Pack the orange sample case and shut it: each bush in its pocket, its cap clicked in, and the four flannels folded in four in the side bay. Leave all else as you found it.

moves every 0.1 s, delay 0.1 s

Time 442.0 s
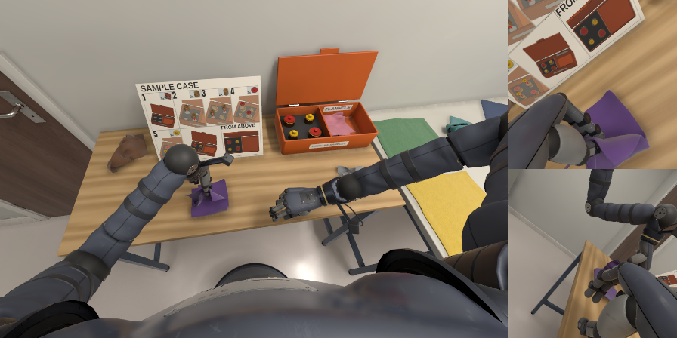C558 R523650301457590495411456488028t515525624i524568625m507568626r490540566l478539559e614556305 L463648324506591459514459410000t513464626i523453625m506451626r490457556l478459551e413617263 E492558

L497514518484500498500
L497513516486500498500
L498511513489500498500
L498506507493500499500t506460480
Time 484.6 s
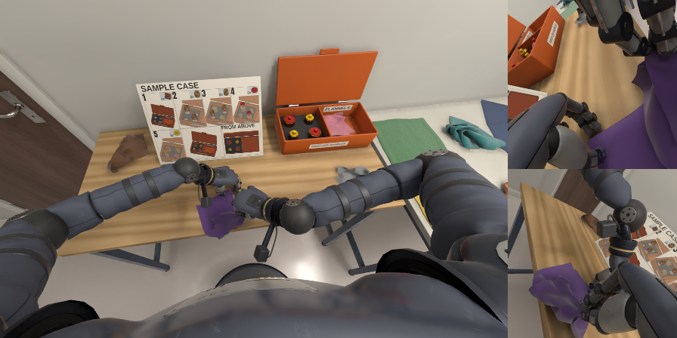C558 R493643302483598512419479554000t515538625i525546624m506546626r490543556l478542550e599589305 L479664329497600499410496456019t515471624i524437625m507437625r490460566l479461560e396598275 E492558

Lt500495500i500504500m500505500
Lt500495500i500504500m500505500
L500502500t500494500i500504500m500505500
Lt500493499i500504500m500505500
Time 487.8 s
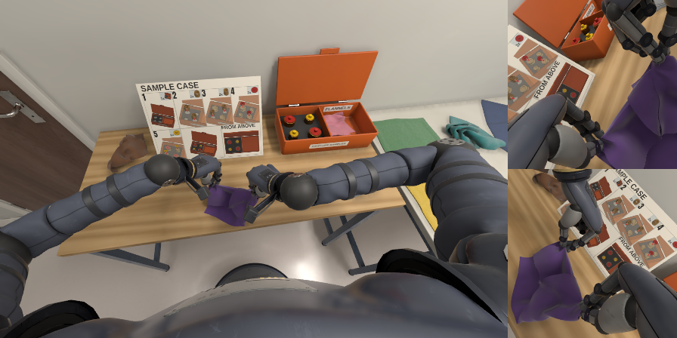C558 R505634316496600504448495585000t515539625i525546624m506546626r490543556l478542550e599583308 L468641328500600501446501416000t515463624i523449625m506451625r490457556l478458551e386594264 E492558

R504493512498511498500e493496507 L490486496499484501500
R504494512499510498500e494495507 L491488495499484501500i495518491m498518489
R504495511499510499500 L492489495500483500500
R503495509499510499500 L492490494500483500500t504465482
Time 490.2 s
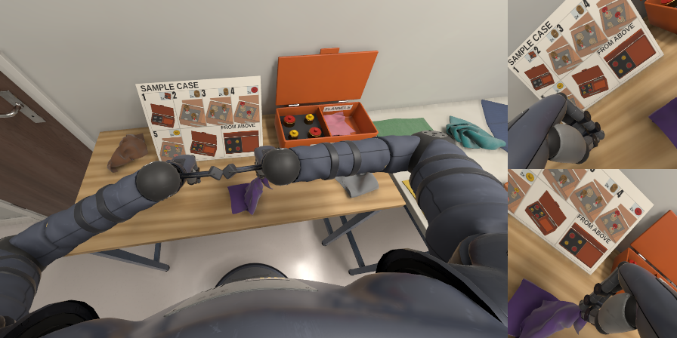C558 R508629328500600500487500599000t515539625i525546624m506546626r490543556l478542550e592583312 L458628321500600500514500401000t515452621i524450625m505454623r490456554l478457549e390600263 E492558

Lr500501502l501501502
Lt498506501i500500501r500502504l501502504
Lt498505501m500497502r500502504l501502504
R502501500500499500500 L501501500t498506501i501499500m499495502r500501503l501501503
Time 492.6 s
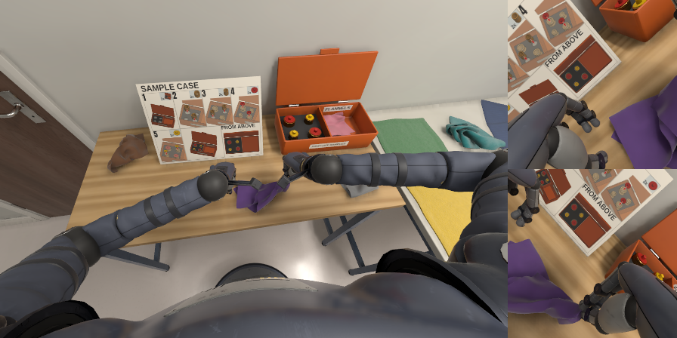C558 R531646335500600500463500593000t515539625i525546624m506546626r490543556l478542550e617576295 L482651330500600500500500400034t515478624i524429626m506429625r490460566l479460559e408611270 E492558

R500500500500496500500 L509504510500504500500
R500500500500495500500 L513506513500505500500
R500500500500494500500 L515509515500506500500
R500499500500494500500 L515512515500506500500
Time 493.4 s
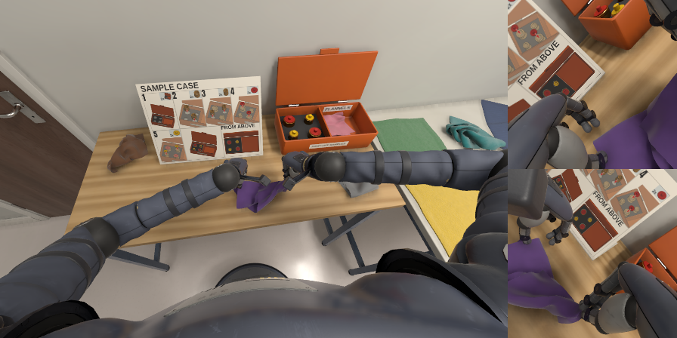C558 R531646335500600500452500588000t515539625i525546624m506546626r490543556l478542550e618574295 L491661339500600500488500401034t515478624i524429626m506429625r490460566l479460559e416612275 E492558

L501513502
hold
Lt501498500
hold
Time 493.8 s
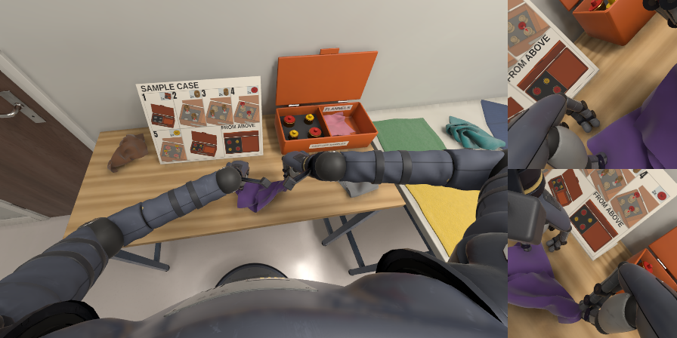C558 R531646335500600500452500588000t515539625i525546624m506546626r490543556l478542550e619574295 L491664340500600500487500401035t514479624i524429626m506429625r490460566l479460559e417612276 E492558

hold
Lt502498500
Li500503499m500501500
L499504499500500500500t502495500i500506499m500504500
L499504499498500501500t501495500i500505500
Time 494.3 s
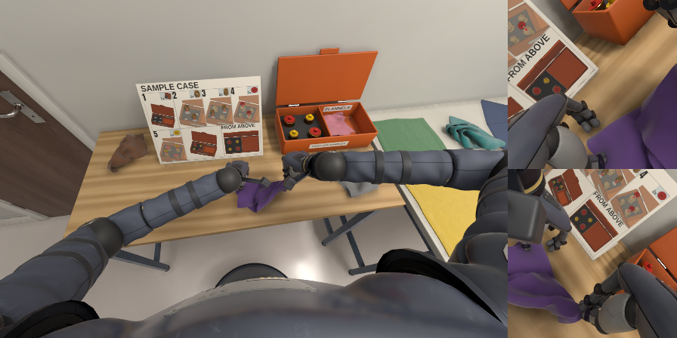C558 R531646335500600500452500588000t515539625i525546624m506546626r490543556l478542550e619574295 L491664340500600500487500401034t514479624i524430625m506429625r490460566l479460559e417612276 E492558

L499503499497500501500m500504500
L499503500497500500500t501496500i500503500m500504500
L499503500498500500500t501496500i500505500m500504500
Lt501495500i500505500m500504500
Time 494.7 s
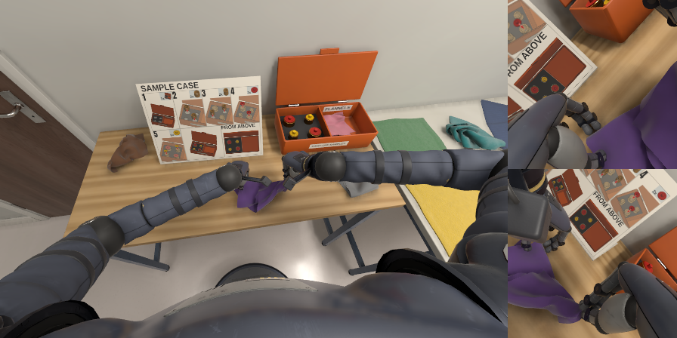C558 R531646335500600500452500588000t515539625i525546624m506546626r490543556l478542550e619574295 L491664339500600495487495401026t514476624i524435625m506435625r490460566l479460559e418611276 E492558

L499503499t501495500i500504500m500505500
L499503499t501494500i500505500
L499503499t501494500i500505500m500505500
L499503499t501493500i500505500m500505500
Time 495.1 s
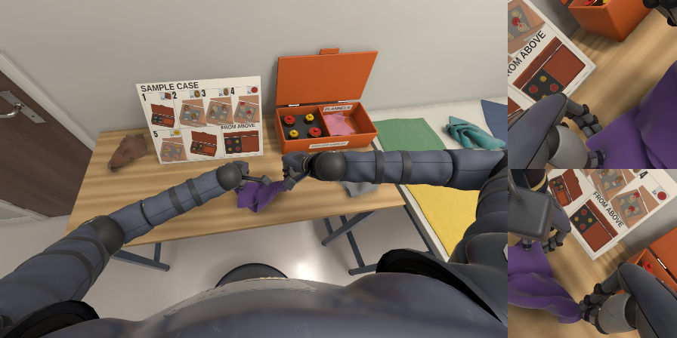C558 R531646335500600500452500588000t515539625i525546624m506546626r490543556l478542550e619574295 L491664339499600495487495401018t514474625i524441625m506440625r490460566l479460559e418612277 E492558

L499503499t501499500i500505500m500505500
L499503499i500506500m500505500
L499503499i500506500m500505500
Li500506499m500506500
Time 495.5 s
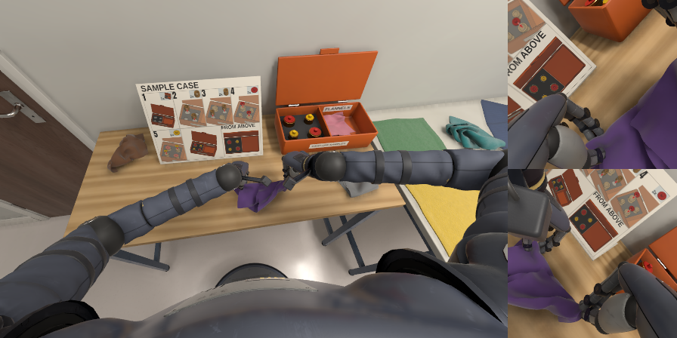C558 R531646335500600500452500588000t515539625i525546624m506546626r490543556l478542550e619574295 L491664338499600495487495401012t514473625i524447626m506445626r490460566l479460559e418612276 E492558

Li499506499m500506500
Lm500506500
Lt502486497i498505498m500506497r500500499
Lt504469490i496512495m499512492r500500497l500500498
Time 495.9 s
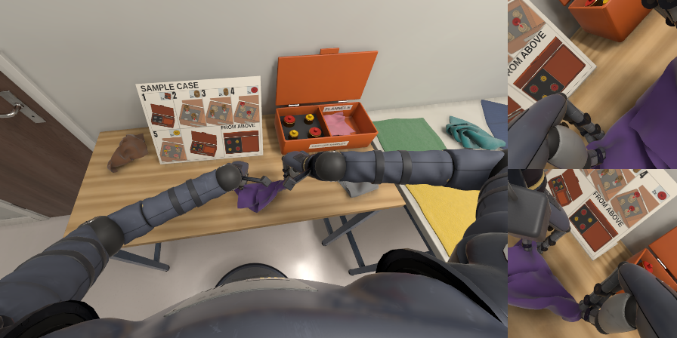C558 R531646335500600500452500588000t515539625i525546624m506546626r490543556l478542550e619574295 L491664338499600495487495401007t514473625i524453625m506450626r490460566l479460559e417612276 E492558

Lt506455479i493518490m498518487
Lt507455477i493519489m498518487r500500497l500500497
Li491518490m500516489r500500497
Lt507457478i491520489m499517489l501500498
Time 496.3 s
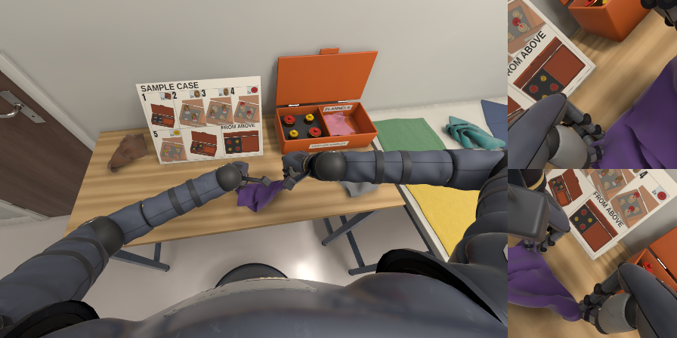C558 R531646335500600500452500588000t515539625i525546624m506546626r490543556l478542550e619574295 L491664338499600495487495401000t514468624i524452625m506454624r491460563l479460557e417612276 E492558

Lr500500497l501499498
L498499499500499500500t506457478m497519489r500500497l500499498
L496492497501499500500t506456477m497519488l500500498
L494484496502498500500r500499497l500500498
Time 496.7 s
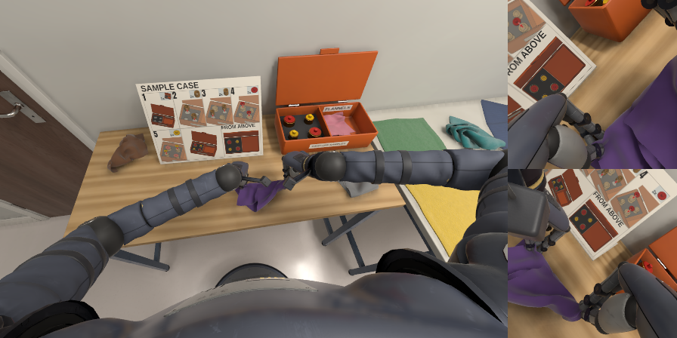C558 R531646335500600500452500588000t515539625i525546624m506546626r490543556l478542550e619574295 L491663338500600495488495401000t515467624i525452625m506453625r491460559l479459554e417612276 E492558

L493477495502498500500m497519487l500499498
L494475495502498500500l500499498
R500500499 L494474495502498500500r499499499
L494477496502498500500r499499499l500499499e492494503
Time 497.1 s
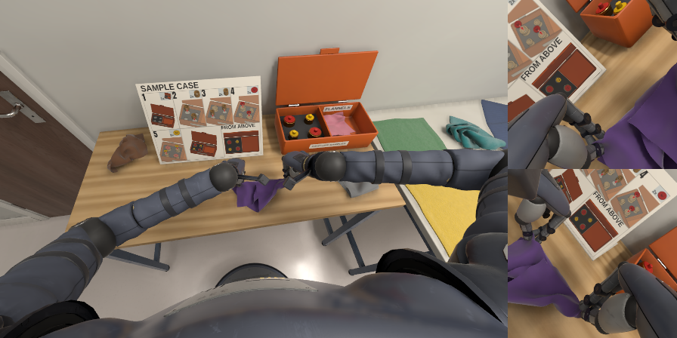C558 R531646335500600500452500588000t515539625i525546624m506546626r490543556l478542550e619574295 L488654336500600498490498400000t515467624i525452625m506453625r491459557l479459552e413610275 E492558

L495482497501498500500
L497489498r500498499
hold
hold
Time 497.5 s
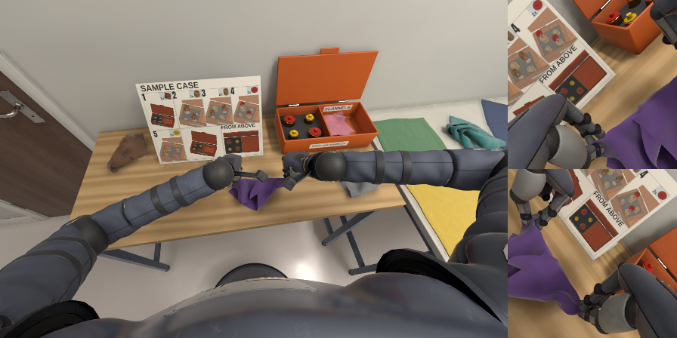C558 R531646335500600500452500588000t515539625i525546624m506546626r490543556l478542550e619574295 L487647335500600500492500400000t514467624i525452625m506453625r490458556l478458551e411609276 E492558

hold
hold
R497495498 L496494496
R494490497500501500500 L492489493500501500500
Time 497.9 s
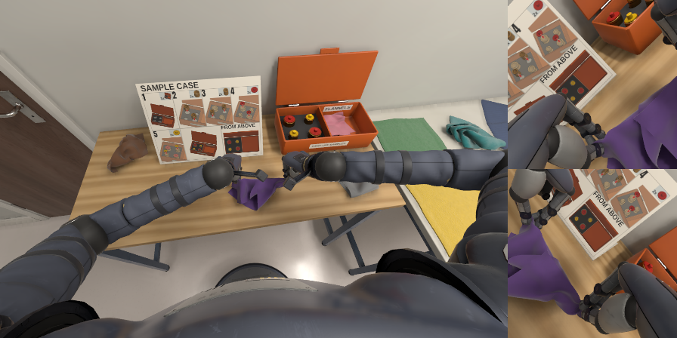C558 R531646334500600500452500588000t515539625i525546624m506546626r490543556l478542550e619574295 L486647334500600500492500400000t514467624i525452625m506453625r490457556l478458551e411608275 E492558

R492486496 L489486491
R492485495500502500500e497495506 L488485490500501500500
R492485495500502500500 L487484490500501500500
R492485495500502500500 L488484491500502500500
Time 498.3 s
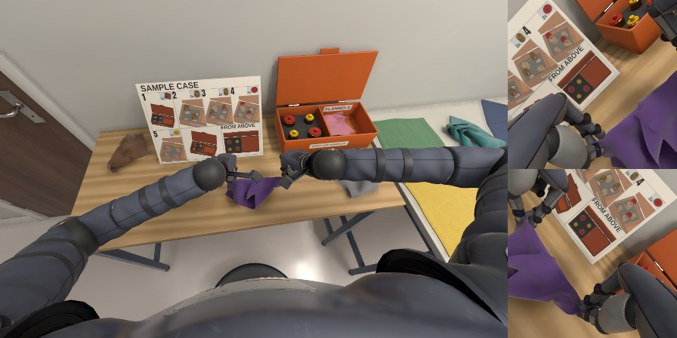C558 R528640333500600500454500589000t515539625i525546624m506546626r490543556l478542550e617573297 L482641331500600500491500400000t515467624i525452625m506453625r490457556l478458551e405606274 E492558

R492485495 L488484491
R493485496500502500500 L488484490500501500500
R492485495 L488484490500502500500
R492485495500502500500 L487484490
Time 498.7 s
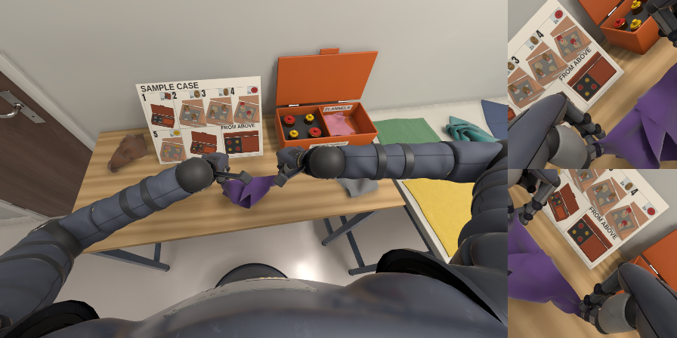C558 R525634331500600500457500590000t515539625i525546624m506546626r490543556l478542550e615572299 L477634327500600500489500401000t515467624i525452625m506453625r490457556l478458551e400604271 E492558

R492485495 L487484491500501500500
R493485496500502499500 L488484491500501500500
R494486496 L489485491t506456477
R494488496500501500500 L490487492499501500500
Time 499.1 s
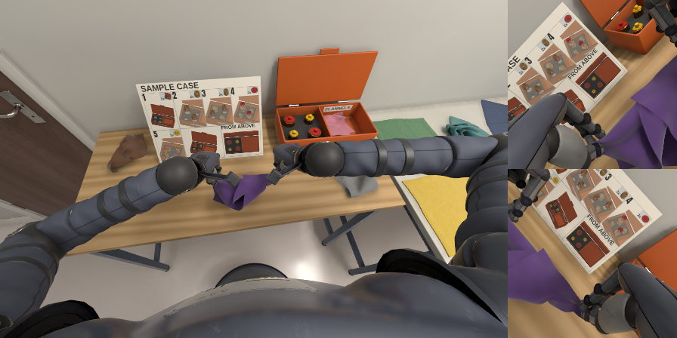C558 R521627329500600501459500591000t515539625i525546624m506546626r490543556l478542550e613572302 L472628323500600500487501401000t515467624i525452625m506453625r490457556l478458551e395601270 E492558

R497493498500501500500 L494493495
L497498498500501501500m497520487e495495501
hold
hold
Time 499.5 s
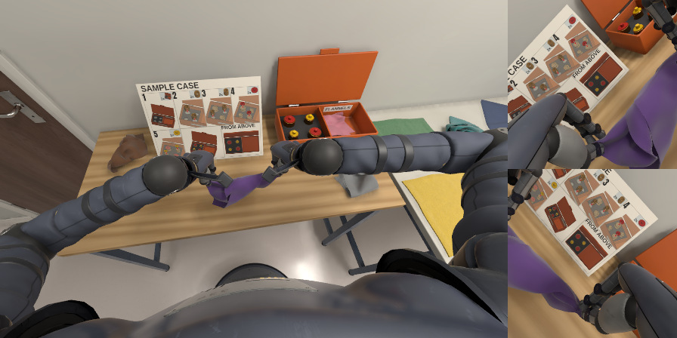C558 R520625328500600501460500592000t515539625i525546624m506546626r490543556l478542550e612572303 L469625321500600500486500401000t515467624i525451625m506453625r490457556l478458551e393598270 E492558

hold
hold
L500500500
hold
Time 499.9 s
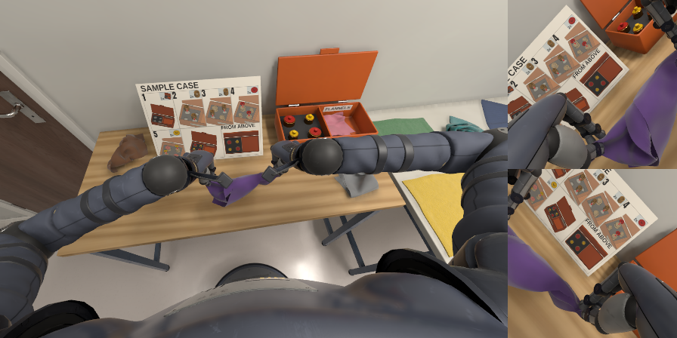C558 R520625328500600500460500592000t515539625i525546624m506546626r490543556l478542550e612572303 L469625321499600500486500401000t515467624i525451625m506453625r490457556l478458551e393598270 E492558

hold
hold
hold
hold
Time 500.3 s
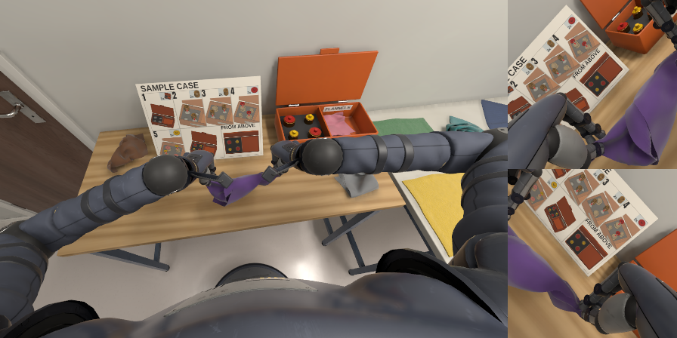C558 R520625328500600500460500592000t515539625i525546624m506546626r490543556l478542550e612572303 L469625321499600500486500401000t515467624i525451625m506453625r490457556l478458551e393599270 E492558

hold
hold
hold
hold
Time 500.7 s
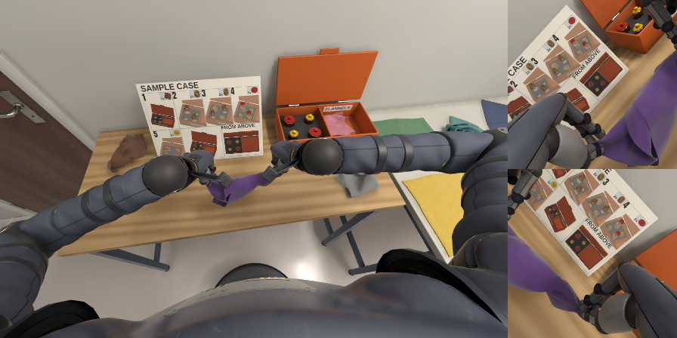C558 R520625328500600500460500592000t515539625i525546624m506546626r490543556l478542550e612572303 L470625321499600500486500401000t515467624i525451625m506453625r490457556l478458551e393599270 E492558

hold
Rt502519492i496494498m499494495r500500501l500500501
Rt501504497i499507501m500507499r500498504l501499503
Rt501488500i500518502m501519501r500498508l501498507
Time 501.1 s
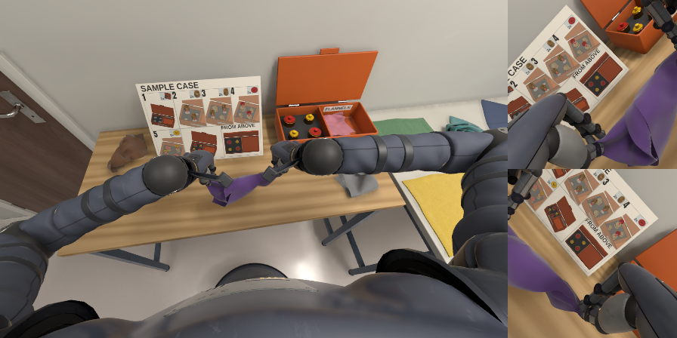C558 R520625328500600500460500592000t514539625i524548625m505547625r490543556l478542551e612572303 L470625321499600500486500401000t515467624i525451625m506453625r490457556l478458551e393599270 E492558

Rt500482500i500520500m501522500r500498508l501498505
Ri500518500m501519500l500499503
Rm500509499r500499503l500500502
Rt500497500m500503500l500500502
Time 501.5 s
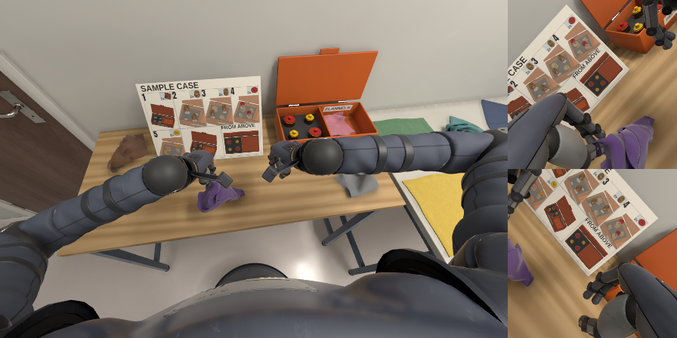C558 R520625328500600500460500592031t515524624i524569626m507570625r490541565l479539557e612572303 L469625321499600500486500401000t515467624i525452625m506453625r490457556l478458551e392598270 E492558

hold
Rl500500501
Rl500500501
hold
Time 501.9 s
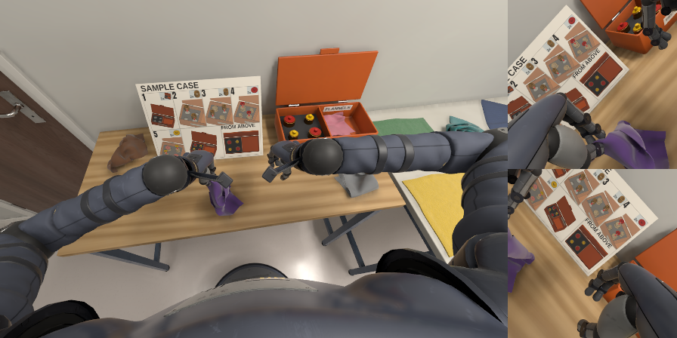C558 R520625328500600500460500591034t515522624i524571626m506571625r490540566l478539559e612572303 L469625321499600500486500401000t515467624i525452625m506453625r490457556l478458551e392598270 E492558

hold
R502501499500498500500 L499501495500504499500
R504502499500495500500 L498502488500508499500
R508504498500492500500 L496504482500512500500
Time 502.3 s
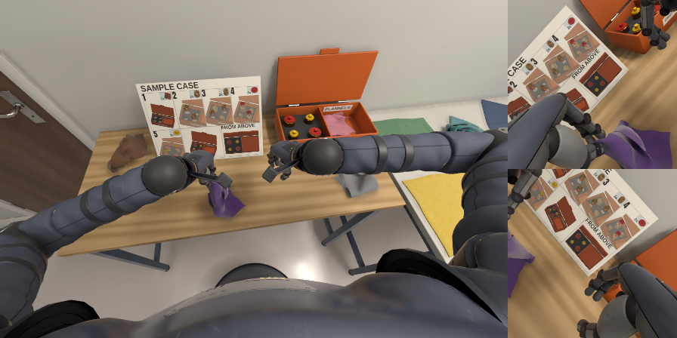C558 R521625328500600500458500591034t515522624i524571626m506571625r490540566l478539559e613571302 L469625319500600500482500402000t515467624i525452625m506453625r490457556l478458551e390598267 E492558

R510505498500490500500 L495505478500515500500
R511506498500489500500 L494505475500517500500
R510506499500489500500e514490488 L494506475500517500500
R510506498500489500500e513490488 L494507475500517500500
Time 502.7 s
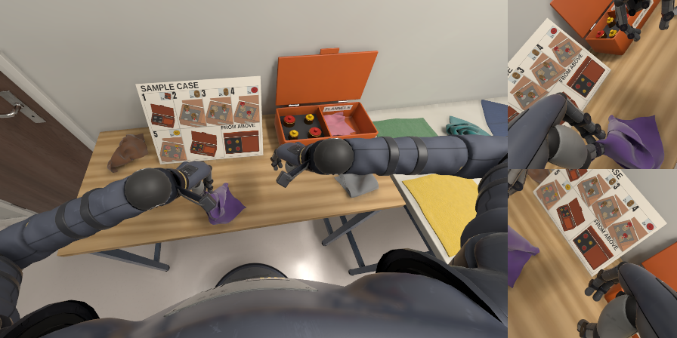C558 R525628327500600501445500583034t515522624i524571626m506571625r490540566l478539559e619568297 L467627310500600500461500408000t515467624i525452625m506453625r490457556l478458551e381593258 E492558

R508506497500488500500e512491489 L495507476500518500500
R507507496500488500500 L495507477499518500500
R505507495500489501500 L495508478499517499500
R503508494500489501500 L496509478500517499500
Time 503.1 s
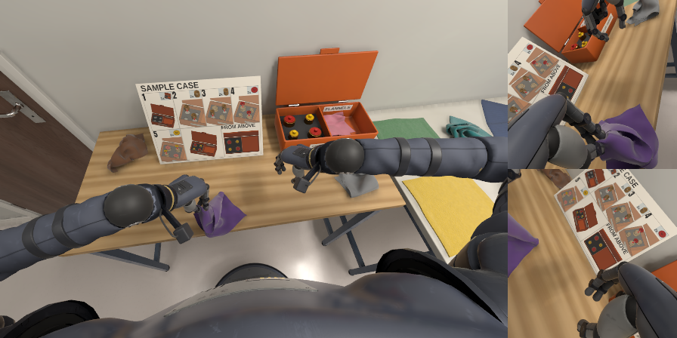C558 R528630326500600501431500573034t515522624i524571626m506571625r490540566l478539559e623565292 L465630300499600500438500421000t515467624i525452625m506453625r490457556l478458551e374586250 E492558

R501508492500488500500 L496509479500518500500
R499508491500488500500 L496509480500518500500
R499508492500489500500 L497510481500517500500
R499509492499489500500 L497510481499517500500
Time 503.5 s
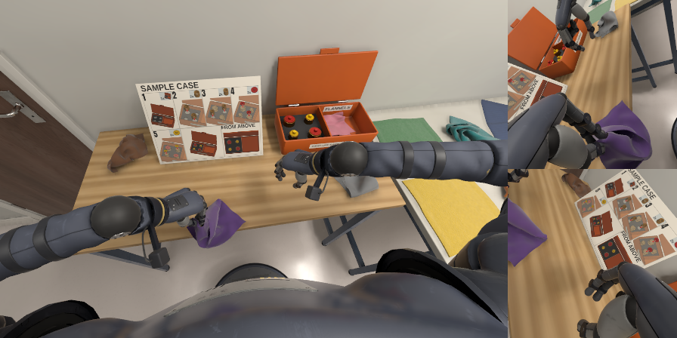C558 R528634323500600501420499560034t515522624i524571626m506571625r490540566l478539559e624564291 L463634291500600501420500440000t516467624i525452625m506454625r490457556l478458551e370580244 E492558

R499508492499489500500 L497509482499516500500
R498506493500491500500 L497508486500513499500
R499505494500493500500 L498506489500510499500
L499503494500506500500
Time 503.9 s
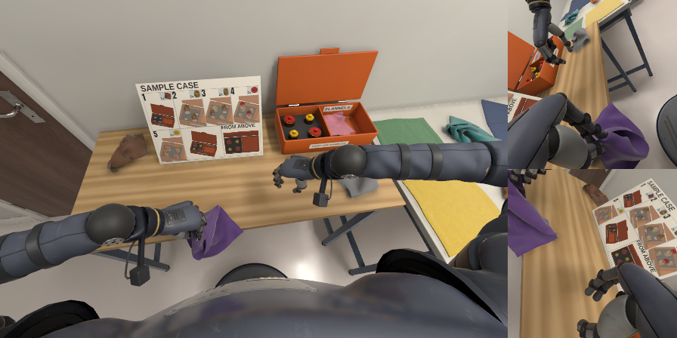C558 R528637319500600500412500548034t515522624i524571626m506571625r490540566l478539559e624564291 L462638284500600500409501458000t516467624i525452625m506454625r490457556l478458551e368576241 E492558

hold
hold
hold
hold
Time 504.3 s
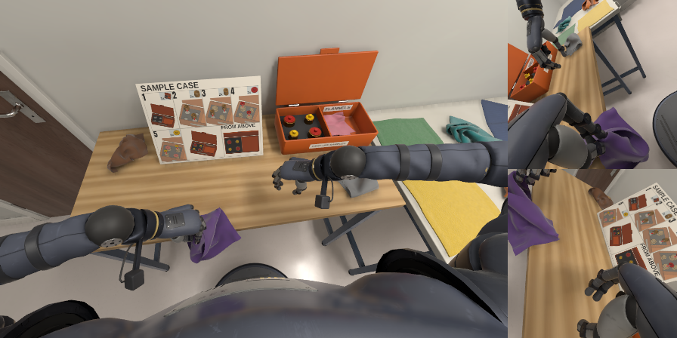C558 R528637319500600500411500546034t515522624i524571626m506571625r490540566l478539559e624564291 L462639283500600500408500461000t517467624i525452625m506454625r490457556l478458551e368576242 E492558

hold
hold
hold
L500492503500501500500
L499484506500502500500
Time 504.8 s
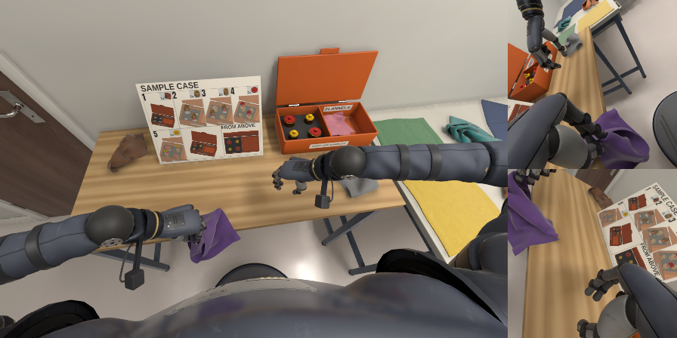C558 R528637319500600500411500546034t515522624i524571626m506571625r490540566l478539559e624564291 L462637284500600500408500462000t517467624i525452625m506454625r490457556l478458551e368576242 E492558

L498476510500503500500
L498471512500504500500
L498466514500504500500
L499464514500504500500
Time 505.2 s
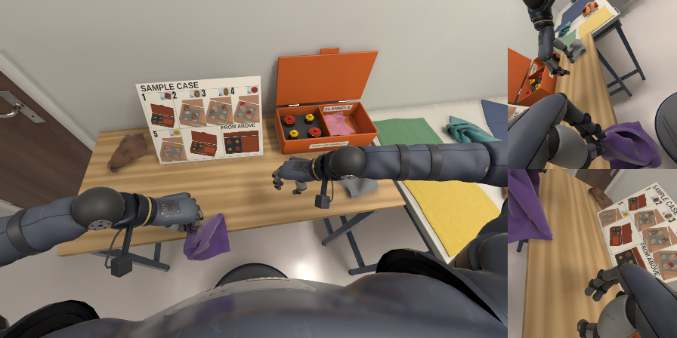C558 R528637319500600500411500546034t515522624i524571626m506571625r490540566l478539559e624564291 L461625289500600501406500466000t517467624i525452625m506454625r490457556l478458551e368572246 E492558

L499463515499504500500
L498464515499504500500
L498464515500504500500e501487515
L498464515500504500500
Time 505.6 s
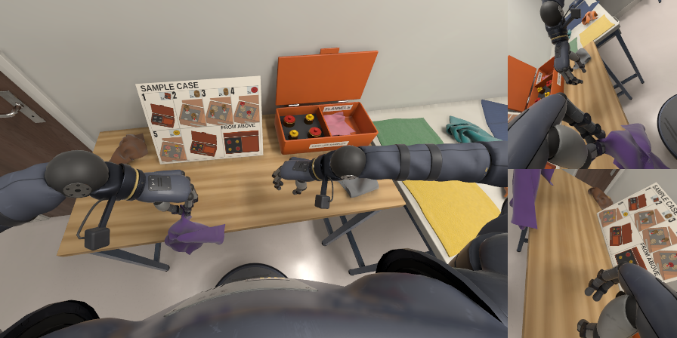C558 R528637319500600500411500546034t515522624i524571626m506571625r490540566l478539559e624564291 L460610295500600500404500472000t517467624i525452625m506454625r490457556l478458551e368567251 E492558

L498465515500504500500
L498468513500504500500
L499474511500503500500
L499480508500502500500
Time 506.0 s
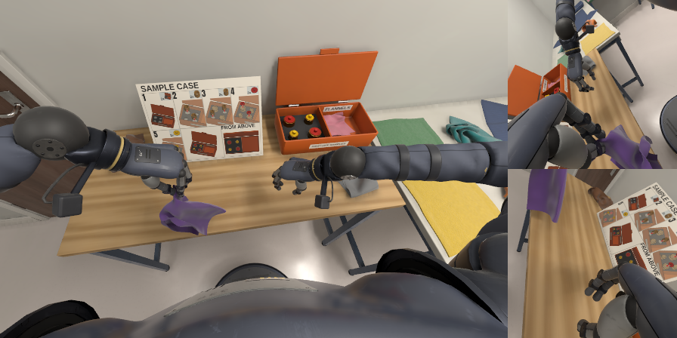C558 R528638319500600500411500546034t515522624i524571626m506571625r490540566l478539559e624564291 L460597301500600500403500477000t517467624i525452625m506454625r490457556l478458551e369564258 E492558

L499489504
hold
L500500500
hold
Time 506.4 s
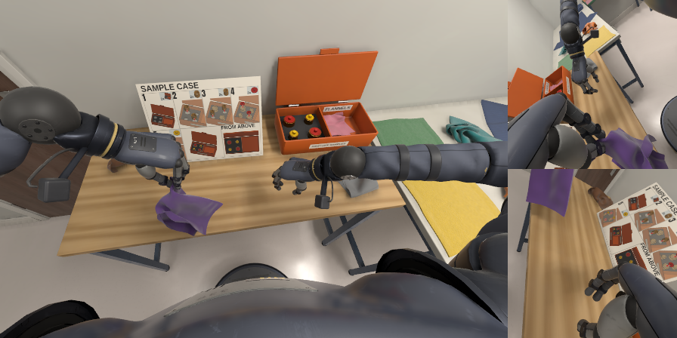C558 R528637319500600500411500546034t515522624i524571626m506571625r490540566l478539559e624564291 L459594302500600500402500478000t517467624i525452625m506454625r490457556l478458551e369563259 E492558

hold
hold
hold
hold
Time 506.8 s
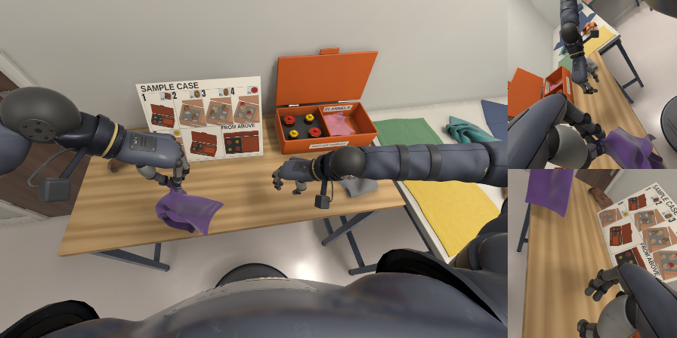C558 R528637319500600500411500546034t515522624i524571626m506571625r490540566l478539559e624564291 L459594302500600500403500478000t517467624i525452625m506454625r490457556l478458551e369563259 E492558

hold
hold
hold
hold
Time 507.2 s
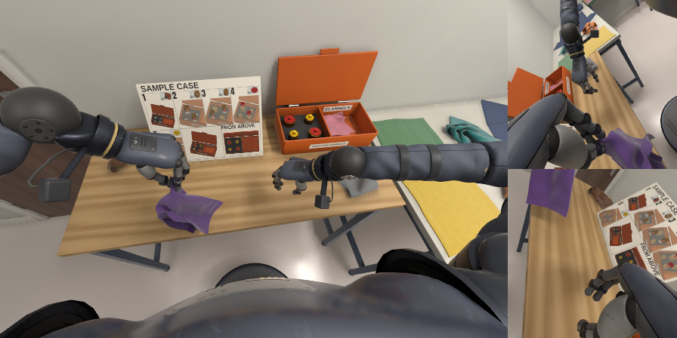C558 R528637319500600500411500546034t515522624i524571626m506571625r490540566l478539559e624564291 L460594302500600500403500478000t517467624i525452625m506454625r490457556l478458551e369563259 E492558

hold
hold
hold
hold
